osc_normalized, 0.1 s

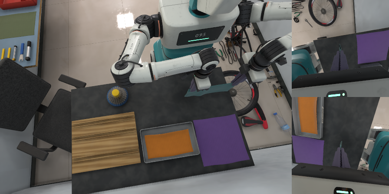R 346 -48 181, 4 3 -100, -100 1 -4, 2. L 349 167 181, 3 -3 -100, 100 -2 3, 2. Base. Camera 604 -306 939, -32 2 -95, 15 99 -3

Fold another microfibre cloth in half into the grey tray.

[0.075, -0.065, 0.005, 0.010, -0.024, 0.001, 1.00, 0.063, -0.067, 0.000, 0.001, -0.036, 0.000, 0.98, 0.000, 0.000, 0.000]
